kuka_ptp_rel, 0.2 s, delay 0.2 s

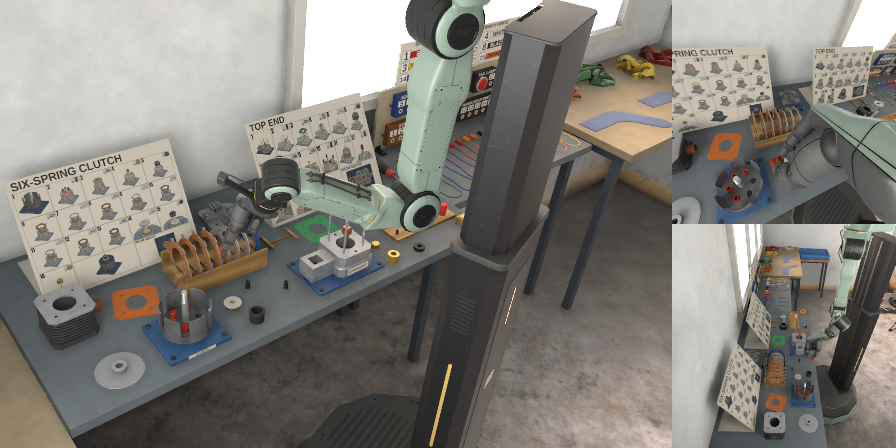R joints -60 -5 124 -37 -109 113, 383 266 252, 27 36 -89, 52 -83 -18, 0, tips 20 43 148, 21 70 149, 8 54 75, -13 52 68. Torso joints 794. Base. Camera -424 1201 1178, 41 -71 -58, -84 -54 8

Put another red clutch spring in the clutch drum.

PTP_REL {A1 0.62, A2 3.75, A3 -2.67, A4 1.90, A5 -1.08, A6 -0.39}
GRIP(0.0)
